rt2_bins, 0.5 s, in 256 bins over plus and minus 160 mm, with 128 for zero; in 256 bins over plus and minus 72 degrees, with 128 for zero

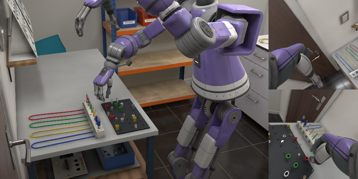R 439 -144 64, 0 0 -100, 88 48 0, 16, tips 15 31 124, 24 62 125, 6 62 125, -10 40 66. L 536 209 497, 0 0 -100, -100 0 0, 96, tips 15 12 123, 21 -106 124, 4 -106 125, -13 -107 122. Base. Camera 765 1156 773, -31 -84 -45, -94 35 -1

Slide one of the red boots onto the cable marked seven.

0 122 128 96 128 128 128 212 128 128 128 128 128 128 128 128 128 128 128 128 128 128 128 128 128 128 0 128 128 128 128 128 128 128 128 128 128 128 128 128 128 128
